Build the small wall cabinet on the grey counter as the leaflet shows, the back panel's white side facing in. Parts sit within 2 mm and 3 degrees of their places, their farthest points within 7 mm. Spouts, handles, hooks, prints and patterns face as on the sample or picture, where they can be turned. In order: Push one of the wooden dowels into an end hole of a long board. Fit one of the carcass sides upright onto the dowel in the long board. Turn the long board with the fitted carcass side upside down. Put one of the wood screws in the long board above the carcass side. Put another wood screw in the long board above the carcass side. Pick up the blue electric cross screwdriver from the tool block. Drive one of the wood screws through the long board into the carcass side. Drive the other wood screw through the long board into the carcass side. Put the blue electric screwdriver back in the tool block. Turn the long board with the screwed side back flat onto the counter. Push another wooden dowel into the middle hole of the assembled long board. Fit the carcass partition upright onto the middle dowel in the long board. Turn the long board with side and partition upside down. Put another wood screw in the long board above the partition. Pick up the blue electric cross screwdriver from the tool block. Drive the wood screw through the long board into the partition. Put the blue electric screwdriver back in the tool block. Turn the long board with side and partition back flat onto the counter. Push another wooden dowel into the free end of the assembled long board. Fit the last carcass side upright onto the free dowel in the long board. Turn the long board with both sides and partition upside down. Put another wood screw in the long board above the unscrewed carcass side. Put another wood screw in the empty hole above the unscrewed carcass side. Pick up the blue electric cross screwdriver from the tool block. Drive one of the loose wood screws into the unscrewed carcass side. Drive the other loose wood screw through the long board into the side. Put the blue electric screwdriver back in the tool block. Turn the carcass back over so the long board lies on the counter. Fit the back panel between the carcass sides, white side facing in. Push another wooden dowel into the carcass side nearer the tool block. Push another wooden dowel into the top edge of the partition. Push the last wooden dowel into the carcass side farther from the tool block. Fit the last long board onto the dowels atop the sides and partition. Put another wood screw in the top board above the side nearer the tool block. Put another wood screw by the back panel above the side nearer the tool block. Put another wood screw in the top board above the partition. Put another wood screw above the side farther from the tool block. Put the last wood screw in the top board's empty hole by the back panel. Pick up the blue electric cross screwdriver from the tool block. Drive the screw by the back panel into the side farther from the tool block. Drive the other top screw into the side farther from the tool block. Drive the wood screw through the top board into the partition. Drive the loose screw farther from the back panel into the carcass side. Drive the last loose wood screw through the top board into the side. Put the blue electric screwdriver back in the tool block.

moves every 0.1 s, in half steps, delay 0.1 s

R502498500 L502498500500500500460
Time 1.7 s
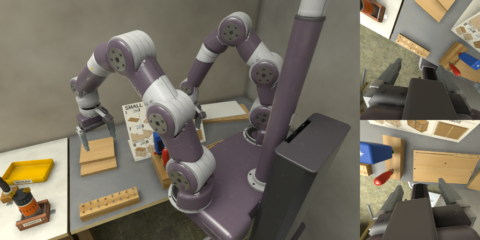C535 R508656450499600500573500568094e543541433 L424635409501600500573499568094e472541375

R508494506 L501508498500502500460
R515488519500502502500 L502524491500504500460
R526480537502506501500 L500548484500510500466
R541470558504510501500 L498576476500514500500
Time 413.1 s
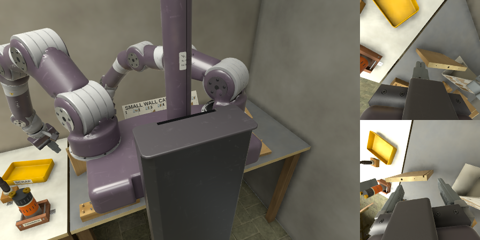C535 R399656468462592494561530574090e467565440 L363666433510596526560473575016e388551396

R618466493493528481500 L516492513495566520517
R629470494495530479500 L516498515493572520500
R631476498494532477500 L514500515492574518500
R632478502494534477500 L514500515492576517500
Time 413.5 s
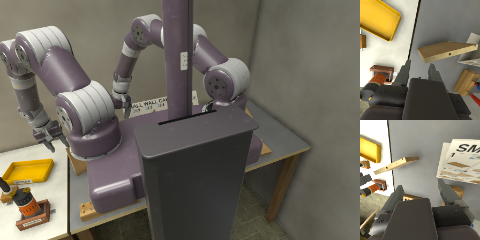C535 R424649467473596497578524558090e474544441 L366664436507598518592487537048e391549400

R631480506497532478500 L514500515491574515500
R634480507497532478500 L516500515491574515500
R636478507498534478500 L516500515491576513500
R634480507499532480500 L517500518490572511500
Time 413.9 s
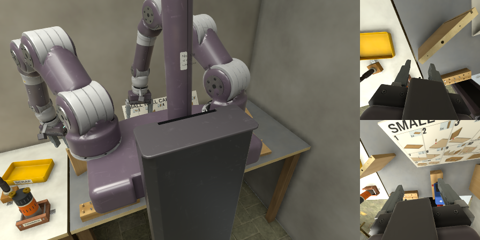C535 R452645469487599499593512536090e483531443 L369665439504600509598498481048e395550405

R632480508499528482500 L520500524490568509500
R632480508500520485500 L529500534491556506500
R630480508501512489500 L533500541495538503500
R628480507500506494500 L532500537497520503500
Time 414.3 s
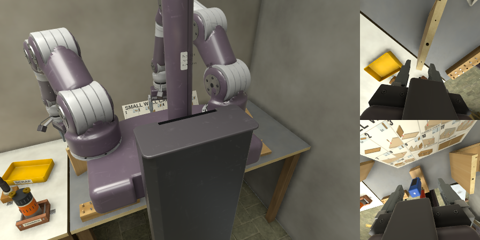C535 R480641470498600500598502519090e496522446 L373666445500600501579500439048e399552411

R628478507 L524500529499508502500
R625478512 L514500513500502500500
R622480517 L505498503
R604482521
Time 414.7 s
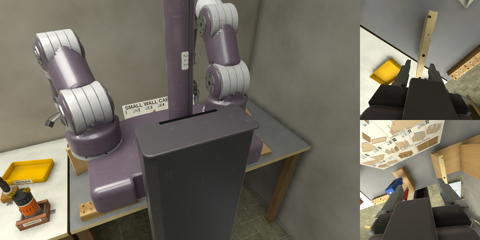C535 R507637473499600500599501517090e513516448 L378666451499600499575500434048e403553416

R586486524
R561490522
R537492515
R518496508
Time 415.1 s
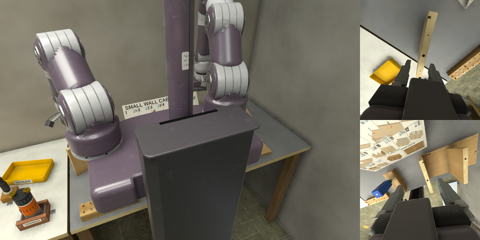C535 R523635477499600500599501517090e526514450 L378666451500600500575500434048e403553416

hold
L501498498
hold
hold
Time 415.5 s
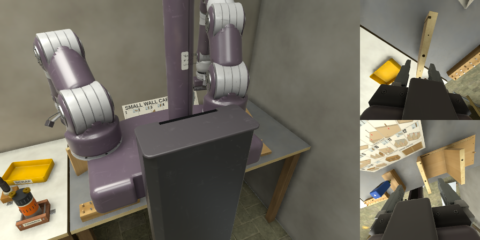C535 R524634478500600500599500517090e527514450 L378666451500600500575500434048e403553416

hold
hold
R500498498 L500498498
R498500499
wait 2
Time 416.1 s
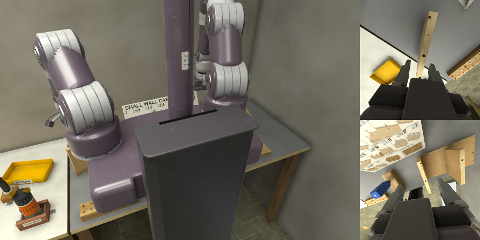C535 R524635478500600500599500517090e527514450 L377666451500600500575500434048e403553416

hold
L503506497
L505516495502500500500
L507528494501500498500
L507538494
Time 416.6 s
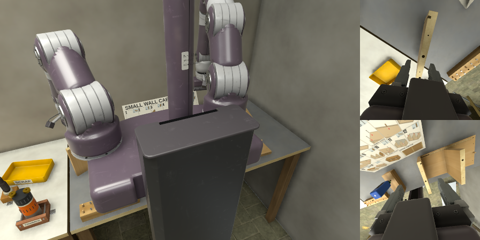C535 R524635478500600500599500517090e527514450 L378668450500600500575500434048e403555416

L503542497
L501542498
L502542500
R501498498 L503540497
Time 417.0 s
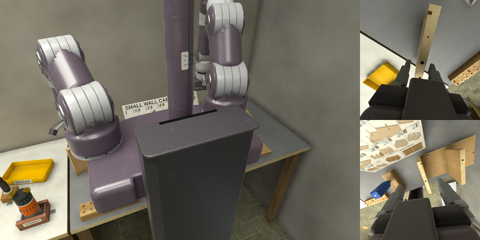C535 R524635478500600500599500517090e527514450 L379677450501600500575499434048e402562417

L501530498
L500520500
L501510498
hold
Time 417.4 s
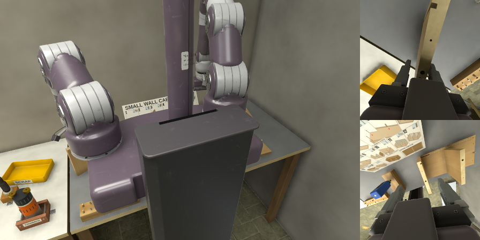C535 R524635478500600500599500517090e527514450 L379684450501600500575499434048e402569417

hold
L500498500500500500460
L500498500500500500460
L501498498500500500461
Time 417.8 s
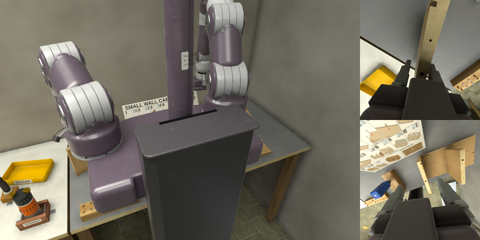C535 R524635478500600500599500517090e527514450 L379685450501600500575500434039e402570417

L501498498
hold
hold
L501486498
L501472498
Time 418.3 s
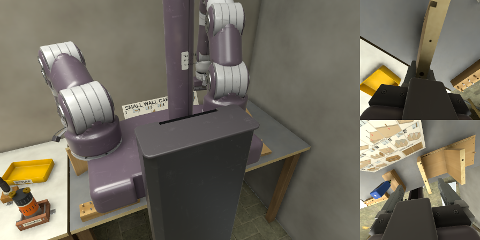C535 R524635478500600500599500517090e527514450 L379685450501600500575500434022e402570417

L500460500
L501456498
L501456498
L502462500
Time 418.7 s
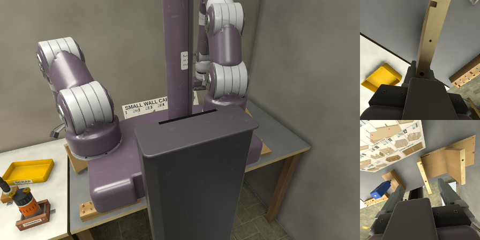C535 R524635478500600500599500517090e527514450 L379678450500600500575500434022e402563417

L502478500
L502490500
hold
L500494498502500500500
